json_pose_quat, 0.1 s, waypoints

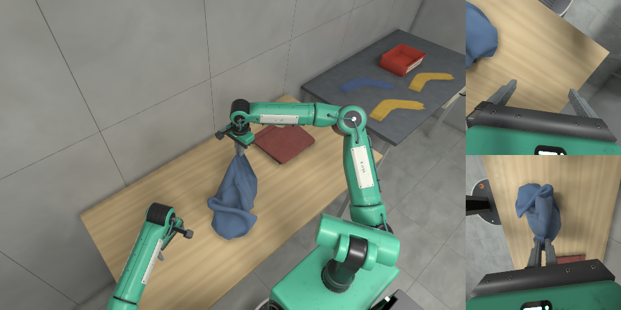R 618 -122 379, 0 1 -100, 100 9 0, 9. L 525 283 241, 0 0 -100, -34 94 0, 110. Base. Camera 7 396 1287, 51 -41 -76, -63 -78 -1
{"right": {"position": [0.618, -0.122, 0.379], "rotation": [0.007, -0.674, -0.738, -0.004], "gripper": 0.009}, "left": {"position": [0.525, 0.283, 0.241], "rotation": [0.000, -0.171, 0.985, 0.002], "gripper": 0.110}, "base": [0.000, 0.000, 0.000]}

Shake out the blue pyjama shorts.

{"right": {"position": [0.617, -0.121, 0.382], "rotation": [0.007, -0.674, -0.739, -0.004], "gripper": 0.005}, "left": {"rotation": [0.001, -0.164, 0.986, 0.003]}, "base": [0.000, -0.001, -0.001]}
